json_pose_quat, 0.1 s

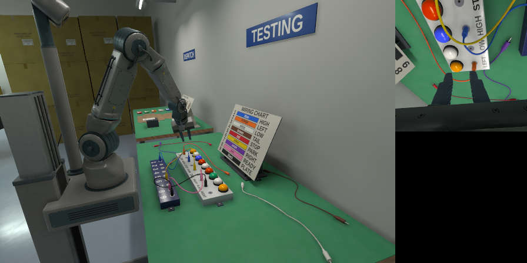R 453 219 159, 23 38 -90, -97 19 -17, 27. Base. Camera 195 -852 514, 28 92 -28, 95 -30 -6
{"arm": {"position": [0.453, 0.219, 0.159], "rotation": [0.216, -0.631, 0.742, 0.071], "gripper": 0.027}, "base": [0.000, 0.000, 0.000]}

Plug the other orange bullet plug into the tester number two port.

{"arm": {"position": [0.474, 0.199, 0.165], "rotation": [0.163, -0.657, 0.736, 0.010]}}
